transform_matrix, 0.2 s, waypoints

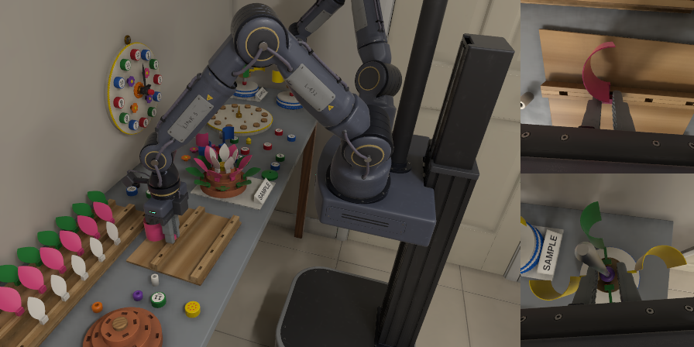R 406 -575 135, 12 -53 -84, -97 -23 0, 25. L 452 402 36, -6 -1 -100, -4 -100 1, 13. Base. Camera 52 1056 680, 24 -81 -53, -95 -31 4
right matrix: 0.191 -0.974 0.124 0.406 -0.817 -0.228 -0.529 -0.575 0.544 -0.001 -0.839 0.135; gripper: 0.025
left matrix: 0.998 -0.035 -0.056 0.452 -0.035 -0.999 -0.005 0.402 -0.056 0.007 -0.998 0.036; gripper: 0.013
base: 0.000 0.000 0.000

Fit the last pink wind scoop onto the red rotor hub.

right matrix: 0.190 -0.974 0.125 0.406 -0.817 -0.227 -0.530 -0.575 0.544 -0.001 -0.839 0.138
left matrix: 0.998 -0.035 -0.056 0.452 -0.035 -0.999 -0.006 0.402 -0.056 0.008 -0.998 0.039; gripper: 0.000
